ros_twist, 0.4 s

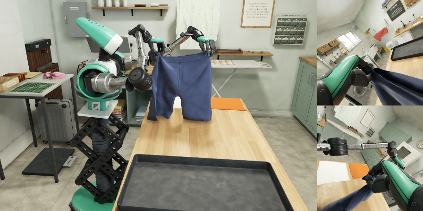R 353 53 581, 22 24 -95, 64 70 32, 1, tips 16 45 121, 22 61 125, 4 60 126, -12 54 122, -27 56 109. L 657 49 580, 26 -38 -89, -49 74 -46, 0, tips 17 -45 122, 22 -57 127, 4 -53 126, -13 -47 122, -28 -49 109. Base. Camera 489 -1561 879, -8 93 -37, 100 8 0

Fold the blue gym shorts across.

right_twist: {linear: {x: 0.013, y: -0.100, z: -0.074}, angular: {x: -0.08, y: 0.07, z: 0.00}}
right_gripper: {position: 0.000}
right_thumb: {thumb_x: 0.000, thumb_y: 0.000, thumb_z: 0.000}
right_index: {index_x: 0.000, index_y: 0.000, index_z: 0.000}
right_middle: {middle_x: 0.000, middle_y: 0.000, middle_z: 0.000}
right_ring: {ring_x: 0.000, ring_y: 0.000, ring_z: 0.000}
right_little: {little_x: 0.000, little_y: 0.000, little_z: 0.000}
left_twist: {linear: {x: 0.011, y: -0.097, z: -0.073}, angular: {x: 0.01, y: 0.00, z: -0.05}}
left_gripper: {position: 0.000}
left_thumb: {thumb_x: 0.000, thumb_y: 0.000, thumb_z: 0.000}
left_index: {index_x: 0.000, index_y: 0.000, index_z: 0.000}
left_middle: {middle_x: 0.000, middle_y: 0.000, middle_z: 0.000}
left_ring: {ring_x: 0.000, ring_y: 0.000, ring_z: 0.000}
left_little: {little_x: 0.000, little_y: 0.000, little_z: 0.000}
cmd_vel: {linear: {x: 0.000, y: 0.000}, angular: {z: 0.000}}
